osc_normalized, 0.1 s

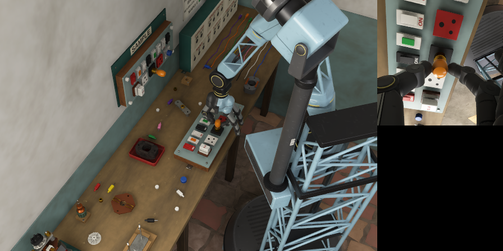R 343 287 902, 1 0 -100, -54 -84 -1, 24, tips 0 -25 176, 30 95 176, 0 22 178, -30 94 176. Camera -799 734 2347, 61 -17 -77, -26 -97 1

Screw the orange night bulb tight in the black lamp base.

[0.000, 0.000, 0.000, 0.000, 0.000, 0.000, 0.66, 0.000, 0.000, 0.000, 0.000, 0.000, 0.000, 0.000, 0.006, 0.003, 0.000, 0.000, 0.000]
